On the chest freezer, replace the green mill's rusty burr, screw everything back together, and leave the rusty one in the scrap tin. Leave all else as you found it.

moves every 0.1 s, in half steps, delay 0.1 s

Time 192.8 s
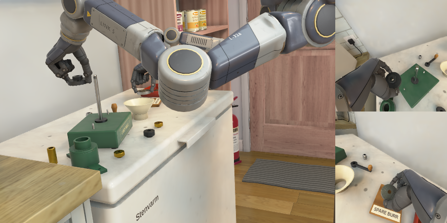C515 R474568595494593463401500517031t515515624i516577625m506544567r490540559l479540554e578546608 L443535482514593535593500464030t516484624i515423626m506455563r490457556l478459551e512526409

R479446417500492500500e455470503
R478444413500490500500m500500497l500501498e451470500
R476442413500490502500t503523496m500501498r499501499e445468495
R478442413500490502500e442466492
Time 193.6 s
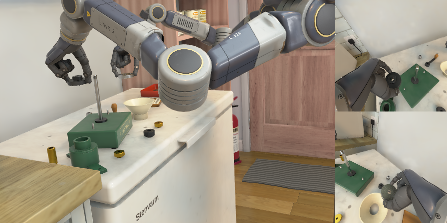C515 R464546560499593463400500503031t515515624i516577625m506545563r490542556l478541551e557532606 L443535482514593535593500464031t515484624i515423626m506455563r490457556l478459551e512526409

R478444413500490500500e436458467
R478446413500490502500e436458460
R477452409500490502500e439460455
R476458405498488500500e439462447
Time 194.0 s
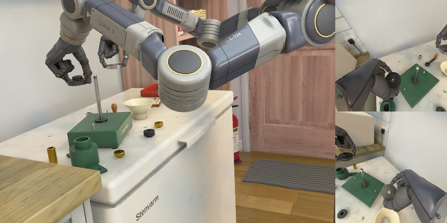C515 R458533538502593463400500495031t515515624i516577625m506545563r490543556l478541551e544522600 L443535482514593535593500464031t515484624i515423626m506455563r490457556l478459551e512526408

R476468403498490500500e444470442
R474478405500492502500e450476438
R478490413500492502500e456478441
R481498424500494500500
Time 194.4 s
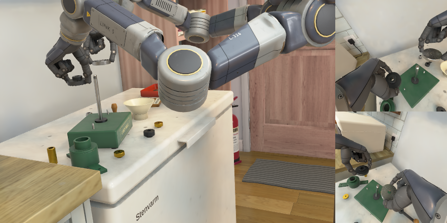C515 R452528517505593463401500487031t515515624i516577625m506545563r490543556l478541551e531515587 L443535482514593535593500464031t515484624i515423626m506455563r490457556l478459551e512526408

R489514449500496500500
R495526470
R500520490
R502504500499500502500
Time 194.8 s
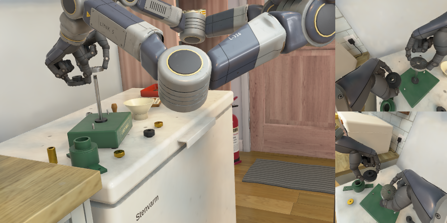C515 R449531507506593463401500485031t515515624i516577625m506545563r490543556l478541551e526514579 L443535482514593535593500464031t515484624i515423626m506455563r490457556l478459551e512526408

hold
hold
R504498501
hold
R503500503
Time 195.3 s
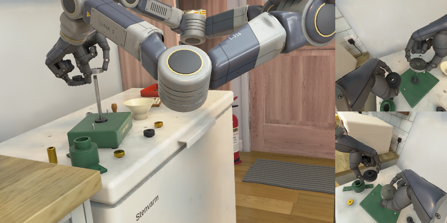C515 R449532507505593463401499485031t515515624i516577625m506545563r490543556l478541551e527515579 L443535482514593535593500464031t515484624i515423626m506455563r490457556l478459551e512526408

R503502503
R503506503501500498500
R504506501
R504506501500500500500
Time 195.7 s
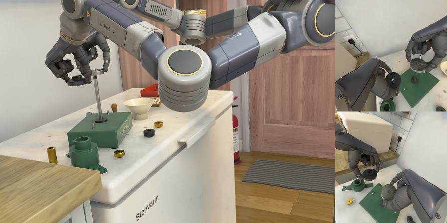C515 R449533507506593463401501485031t515515624i516577625m506545563r490543556l478541551e527516579 L443535482514593535593500464031t515484624i515423626m506455563r490457556l478459551e512526408

R504508501
R502508501
R502506501t504523496
R502504501
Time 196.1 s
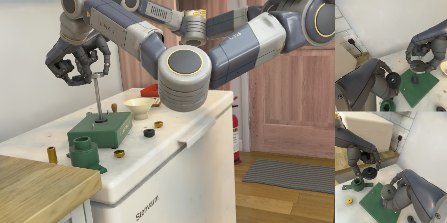C515 R449535507506593463401500485031t515515624i516577625m506545563r490543556l478541551e527517579 L443535482514593535593500464031t515484624i515423626m506455563r490457556l478459551e512526408

hold
hold
Lt500477495
hold
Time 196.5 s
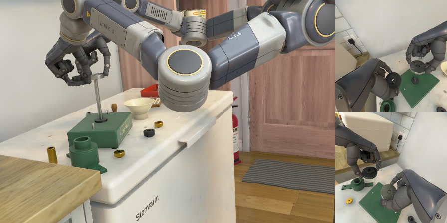C515 R449536507506593463401500485031t517515624i516577625m506545563r490543556l478541551e527518579 L443535482514593535593500464031t515484624i515423626m506455563r490457556l478459551e512526408

hold
Rt501523495i502478495
R504498501
Lt503478496
hold
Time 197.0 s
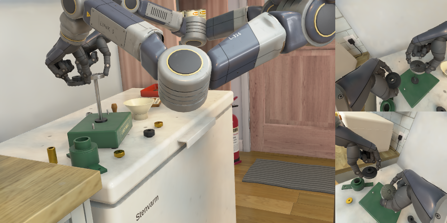C515 R449536507506593463401500485031t517515624i515577625m506545563r490543556l478541551e527518579 L443535482514593535593500464030t513484624i515423626m506455563r490457556l478459551e512526408

hold
R504528501
R502560501
R502580501e512542505
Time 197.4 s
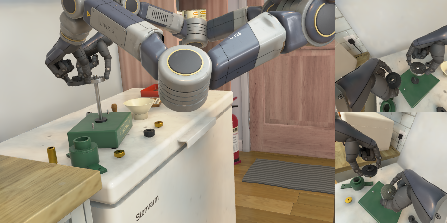C515 R449539507506593463401500485031t517515624i515577625m506545563r490543556l478541551e527519580 L443535482514593535593500464030t514484624i515423626m506455563r490457556l478459551e512526408

R502586501e513544503
R504588501t500522496e515546500
R504580501e514542499
R502558501
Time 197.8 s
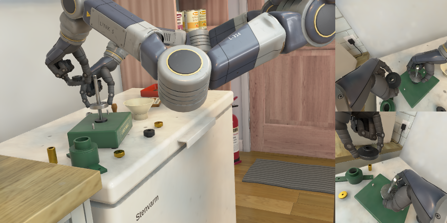C515 R449560507506593463401500485031t516515624i515577625m506545563r490543556l478541551e531529581 L443535482514593535593500464030t514484624i515423626m506455563r490457556l478459551e512526408

R502534501
R502514501
R502502501 Lt503477496
hold
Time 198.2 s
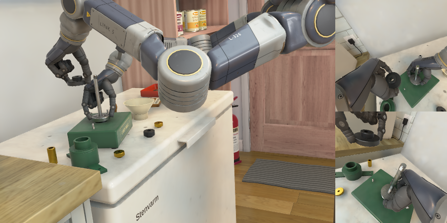C515 R449567507506593463401500485031t515515624i515577625m506545563r490543556l478541551e532534580 L443535482514593535593500464030t514484624i515423626m506455563r490457556l478459551e512526408

hold
R502500501t501511499i501488499
Rt501500500i500499500
Rt500499500i500502500
Rt500498500i500503500 L503496505
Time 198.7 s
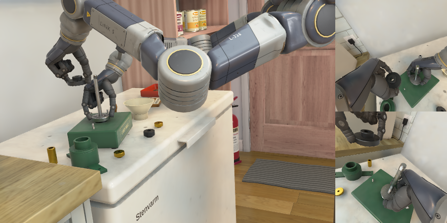C515 R449567507506593463401500485033t516514624i515578626m506545563r490543556l478541551e532534580 L443535482514593535593500464031t515484625i515423626m506455563r490457556l478459551e512526408

Rt499497500i500503500 L508490523
R503498503t499493500i500507500m500499503r500499502l500499501 L513484544
R501484520m500500506r500496504l501497503 L519478567
R497468538i500505500m500500506r500499505l500498505 L521474583
